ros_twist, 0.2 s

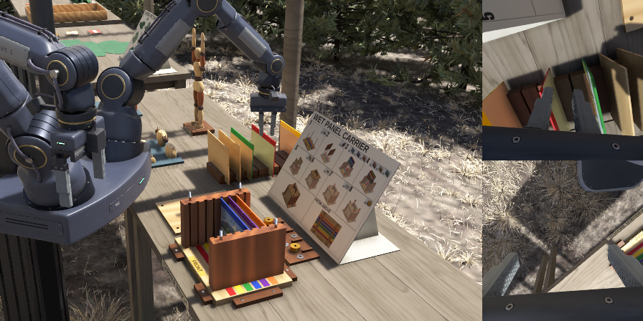R 270 -371 1141, 0 0 -100, 0 100 0, 110. L 424 474 957, -1 0 -100, -95 -32 1, 24. Base. Camera 800 -1221 1629, -24 88 -41, 96 27 2

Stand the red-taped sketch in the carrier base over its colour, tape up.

right_twist: {linear: {x: 0.000, y: 0.002, z: 0.001}, angular: {x: 0.00, y: 0.00, z: 0.00}}
right_gripper: {position: 0.110}
left_twist: {linear: {x: -0.020, y: 0.185, z: -0.017}, angular: {x: 0.04, y: -0.02, z: 1.15}}
left_gripper: {position: 0.024}
cmd_vel: {linear: {x: 0.000, y: 0.000}, angular: {z: 0.00}}
